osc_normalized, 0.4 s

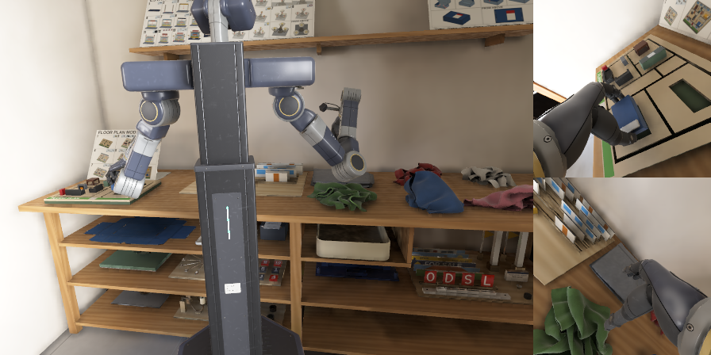R 352 -462 223, 0 0 -100, 100 0 0, 96, tips 15 -12 123, 21 106 124, 4 106 125, -13 107 122, -28 104 102. L 479 508 70, 12 9 -99, -21 -97 -11, 73, tips 15 -4 125, 24 -91 126, 6 -91 125, -10 -43 56, -22 -42 51. Base. Camera -1050 -48 477, 96 -7 -26, -8 -100 -3

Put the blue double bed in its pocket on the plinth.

[0.000, 0.000, 0.000, 0.000, 0.000, 0.000, -1.00, 0.000, 0.000, 0.000, 0.000, 0.000, 0.000, 0.000, 0.000, 0.000, 0.000, 0.000, 0.000, 0.000, 0.000, 0.000, 0.000, 0.000, -0.109, 0.000, 0.000, 0.000, -0.20, -0.007, -0.004, -0.003, 0.000, 0.000, 0.000, 0.000, 0.000, 0.000, 0.000, 0.000, 0.000, 0.000, 0.000, 0.000, 0.000, 0.000, 0.000]
